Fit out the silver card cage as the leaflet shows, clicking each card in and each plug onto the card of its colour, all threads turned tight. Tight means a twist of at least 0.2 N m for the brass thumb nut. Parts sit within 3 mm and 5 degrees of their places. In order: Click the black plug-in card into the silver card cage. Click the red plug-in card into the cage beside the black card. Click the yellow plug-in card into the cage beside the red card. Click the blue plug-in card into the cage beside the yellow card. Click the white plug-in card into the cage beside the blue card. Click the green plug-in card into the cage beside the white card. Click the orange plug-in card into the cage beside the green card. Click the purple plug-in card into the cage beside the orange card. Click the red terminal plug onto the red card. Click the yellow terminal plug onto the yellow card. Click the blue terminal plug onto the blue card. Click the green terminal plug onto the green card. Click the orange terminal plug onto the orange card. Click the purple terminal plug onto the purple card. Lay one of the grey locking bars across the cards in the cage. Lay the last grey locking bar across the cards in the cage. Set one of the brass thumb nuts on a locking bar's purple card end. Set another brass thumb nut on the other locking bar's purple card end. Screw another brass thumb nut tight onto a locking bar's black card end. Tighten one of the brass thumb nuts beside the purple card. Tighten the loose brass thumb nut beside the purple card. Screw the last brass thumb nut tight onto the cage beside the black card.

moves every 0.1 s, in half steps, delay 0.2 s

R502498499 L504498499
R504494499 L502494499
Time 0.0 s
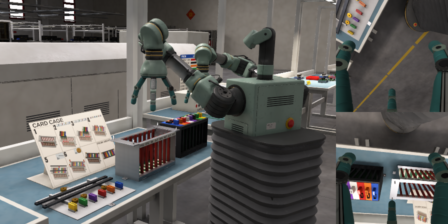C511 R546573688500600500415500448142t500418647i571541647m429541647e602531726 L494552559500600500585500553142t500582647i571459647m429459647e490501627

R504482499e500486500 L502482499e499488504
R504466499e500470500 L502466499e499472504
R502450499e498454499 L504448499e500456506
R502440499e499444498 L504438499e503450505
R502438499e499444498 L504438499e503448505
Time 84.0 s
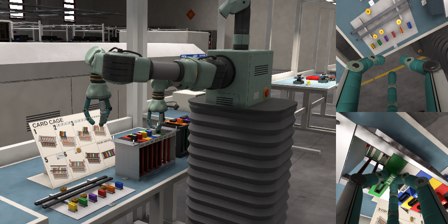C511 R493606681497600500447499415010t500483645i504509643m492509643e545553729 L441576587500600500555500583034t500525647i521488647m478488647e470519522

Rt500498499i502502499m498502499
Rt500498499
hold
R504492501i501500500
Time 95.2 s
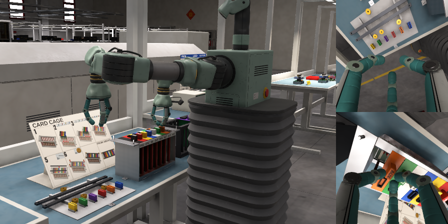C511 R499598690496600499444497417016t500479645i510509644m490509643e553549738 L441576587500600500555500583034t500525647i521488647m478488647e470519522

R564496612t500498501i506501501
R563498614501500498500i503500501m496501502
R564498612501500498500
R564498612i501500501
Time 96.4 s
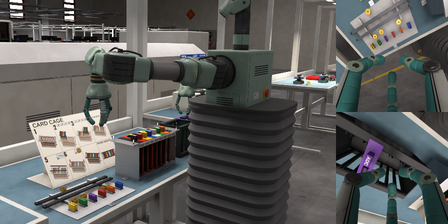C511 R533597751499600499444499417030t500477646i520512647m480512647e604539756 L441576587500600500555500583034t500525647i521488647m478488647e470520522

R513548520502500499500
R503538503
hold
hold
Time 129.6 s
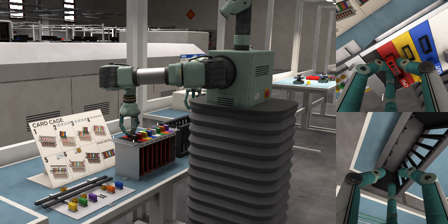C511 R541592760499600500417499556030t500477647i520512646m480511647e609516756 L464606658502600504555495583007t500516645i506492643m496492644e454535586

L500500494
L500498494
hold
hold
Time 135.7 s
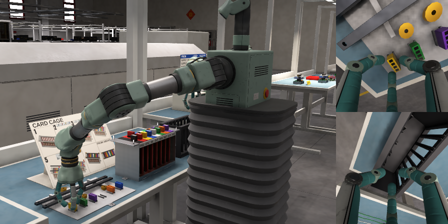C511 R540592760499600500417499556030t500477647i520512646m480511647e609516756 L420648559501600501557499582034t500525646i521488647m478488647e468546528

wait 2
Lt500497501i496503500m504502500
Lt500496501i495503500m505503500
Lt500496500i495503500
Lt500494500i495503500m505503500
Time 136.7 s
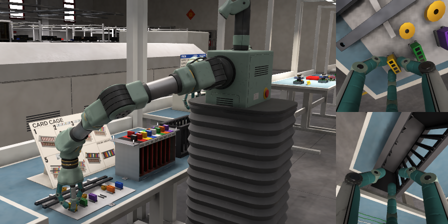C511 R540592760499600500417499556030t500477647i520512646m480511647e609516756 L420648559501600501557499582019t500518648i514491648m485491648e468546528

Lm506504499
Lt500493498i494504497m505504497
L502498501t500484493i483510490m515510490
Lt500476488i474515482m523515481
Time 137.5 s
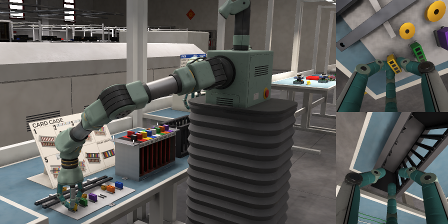C511 R540592760499600500417499556030t500477647i520512646m480511647e609516756 L420649559501600501557499582007t500518647i506493643m495493644e468546528

L502482499
L504458501e497474495
L507432506e499462487
L518418526
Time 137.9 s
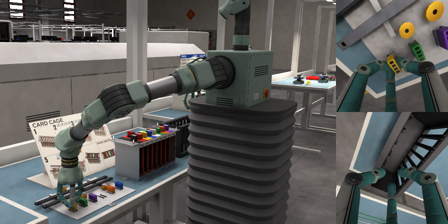C511 R540592760499600500417499556030t500477647i520512646m480511647e609516756 L420646559501600501557499582007t500517647i505493643m495493644e468545527

L532416549
L546418573
L553420586
L555420591
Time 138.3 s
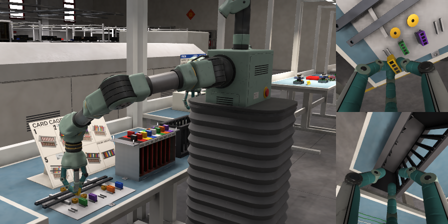C511 R540592760499600500417499557030t500477647i520512646m480511647e609516756 L425631566500600501557499582007t500517646i505493643m495493644e469537523

L557420591501498498500
L557420591
L557422591502500499500
L557424593
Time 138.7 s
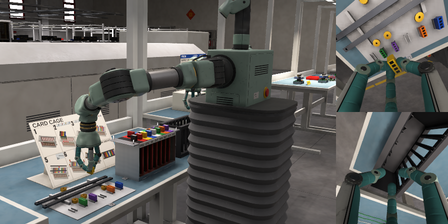C511 R540592760499600500417499556030t500477647i520512646m480511647e609516756 L435617583501600501556499583007t500517646i505493643m495493644e468532525

L557426593
L555434599501500498500
L552442602
L549454605e460482590
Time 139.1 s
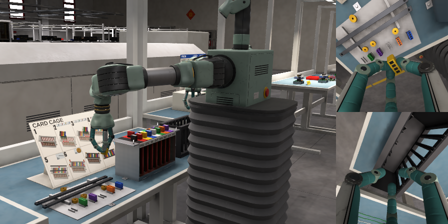C511 R540592760499600500417499556030t500477647i520512646m480511647e609516756 L447602603501600501556498583007t500517646i505493643m495493644e463529533

L548464609502500499500e462486599
L546478615e466494607
L543488618e470500620
L540494622
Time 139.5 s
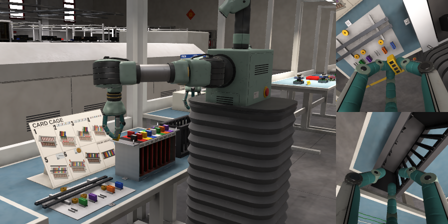C511 R540592760499600500417499556030t500477647i520512646m480511647e609515756 L455597624501600502556498583007t500517646i505493643m495493644e456526550

L539496625502500499500
L539498625
L540500624
L540500622
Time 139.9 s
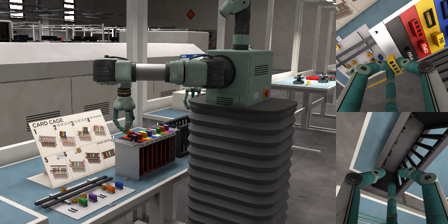C511 R540592760499600500417499556030t500477647i520512646m480511647e609516756 L462596647502600502556497583007t500517646i505493643m495493644e453527573

L538500615
L526498578
L513498535
hold
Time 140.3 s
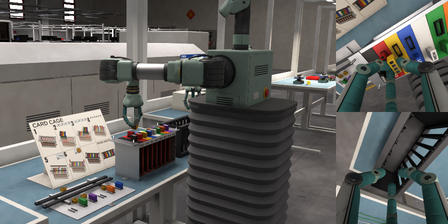C511 R540593761499600500417499556030t500477647i520512646m480511647e610516756 L468597666502600502556497583007t500517646i505493643m495493644e455528595

hold
hold
hold
hold
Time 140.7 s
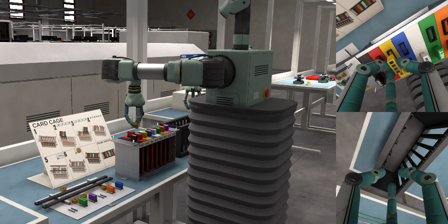C511 R540592760499600500417499556030t500477647i520512646m480511647e610516756 L468597666502600503556497583007t500517646i505493643m495493644e455528595

L501498498
L499498496
hold
hold
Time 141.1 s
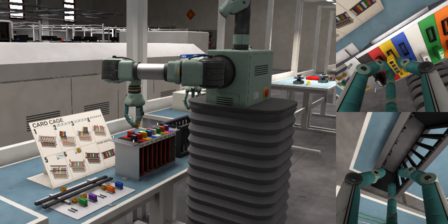C511 R540593761499600500417499557030t500477647i520512646m480511647e610516756 L468597666502600503556497583007t500517646i505493643m495493644e455528595

hold
hold
L502512492501500498500
L503526488499502498500
L504532487
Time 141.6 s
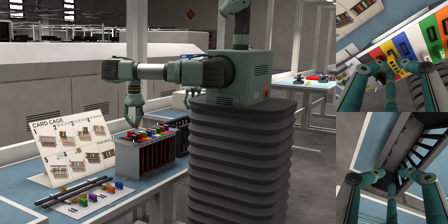C511 R540592760499600500417499556030t500477647i520512646m480511647e610516756 L468597666502600503556496583007t500517646i505493643m495493644e455529595

L500528492
L501522496
L501520498
L501520498
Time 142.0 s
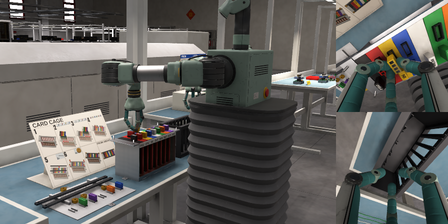C511 R540592760499600500417499557030t500477647i520512646m480511647e610516756 L468603665503600502557497582007t500517646i505493643m495493644e455532595

L501528496
L501536496
L499540496t500477487
L502534494m521516482
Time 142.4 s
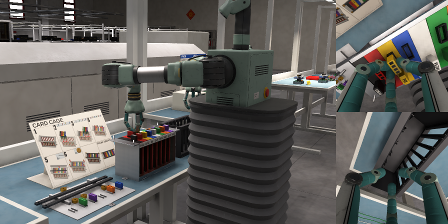C511 R541592760499600500417499556030t500477647i520512646m480511647e609516756 L468606665503600503557496582007t500517646i505493643m495493644e455534595

R498498499 L502530494i481516484
L500514494
L500500494
L500498494
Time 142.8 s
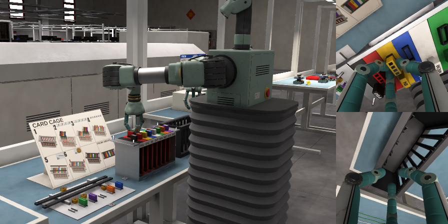C511 R541592760499600500417499556030t500477647i520512646m480511647e609516756 L468606665503600503557496582007t500516645i505492643m495492644e455534595

hold
hold
hold
hold
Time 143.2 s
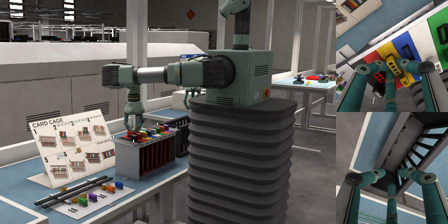C511 R540593761499600500417499556030t500477647i520512646m480511647e609516756 L468606665504600502557496582007t500516645i505492643m495492644e455534595

Lt500483491i485513488m516513487
Lt500494498i494505497m506505497
Lt500501500i501500500m499500500
Lt500502500i502499500m498499500
Lt500503500i503498500m497498500
Lt500503500i503498500m497498500
Lt500507500i512495502m487495501
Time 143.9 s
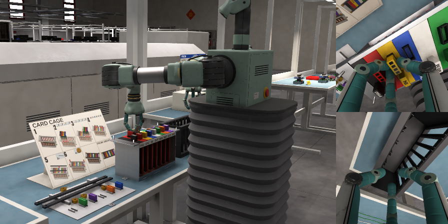C511 R540592760499600500417499556030t500477647i520512646m480511647e610516756 L468606665503600502557496582012t500519646i507491644m493492645e455534595

Lt500507500i515495502m484495501
Lt500503500i514496502m484495501
Li506499501m484495502
L506492493i501501501m484495503
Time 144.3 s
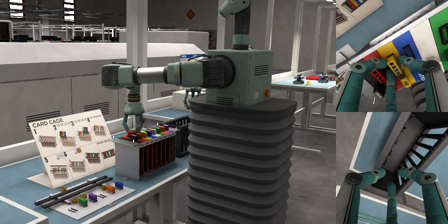C511 R540592761499600500417499556030t500477647i520512646m480511647e610516756 L468606665503600502557497582028t500526646i518487645m487490644e455534595

L507462491m483494504
L505434483m484494504
L490434456m494497502
L479458421m505502500
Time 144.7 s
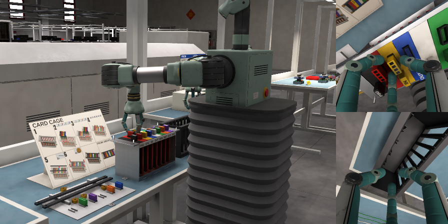C511 R540592760499600500417499556030t500477647i520512646m480511647e610516756 L468601664503600502557497582040t500526646i522487646m470485647e455530594

L470484394m509503499
L467494381
L466498376499500502500
L468498377
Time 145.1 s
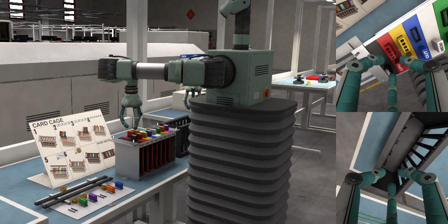C511 R540592760499600500417499556030t500477647i520512646m480511647e610516756 L463596648503600502557496582036t500525646i521488646m476487647e453526577

L469502381498500501500
L471508388m501500500
L476524402498500501500
L480540415
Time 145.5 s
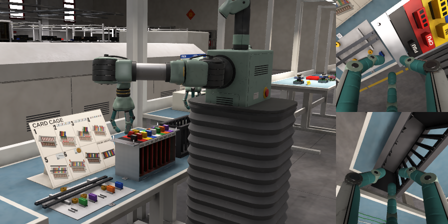C511 R540592760499600500418499557030t500477647i520512646m480511647e610516756 L457596626502600502557497582035t500525646i521488646m477487646e455525555

L487558434
L494574448
L499594466499498502500
L504608478
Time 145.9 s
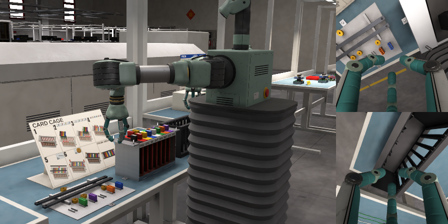C511 R540592760499600500417499556030t500477647i520512646m480511647e610516756 L454606613502600501557498582035t500525646i521488646m478487646e458530544

L508618488499500502500
L508618492499500502500
L508610494
L505592495499500502500
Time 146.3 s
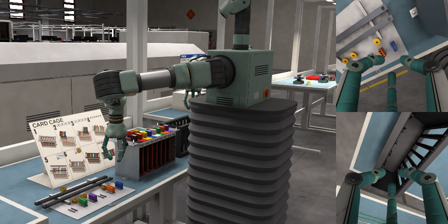C511 R540592760499600500417499556030t500477647i520512646m480511647e609516756 L455628610501600501556499583035t500525646i521488646m478487646e459541544

L503558497
L502524499
hold
hold
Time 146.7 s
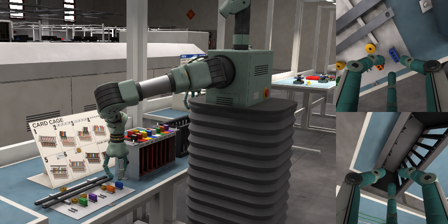C511 R540592760499600500417499556030t500477647i520512646m480511647e610516756 L455641609500600500556500583035t500525646i521488646m478487646e460548547

hold
hold
L502504501
L504512501
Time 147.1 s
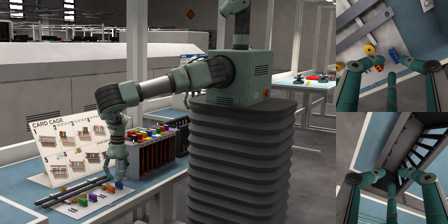C511 R540592760499600500417499557030t500477647i520512646m480511647e610516756 L455641609500600500556500583035t500525646i521488646m478487646e460548547

L504522501
L502528501
L502528501
L502524499
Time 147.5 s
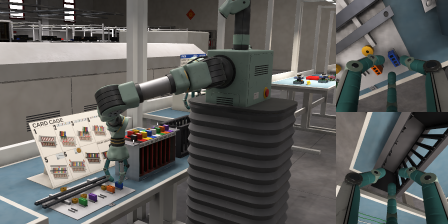C511 R540592760499600500417499557030t500477647i520512646m480511647e610516756 L456644610500600500556500583035t500525646i521488646m478487646e460550548

L502516499
L501510498
hold
hold
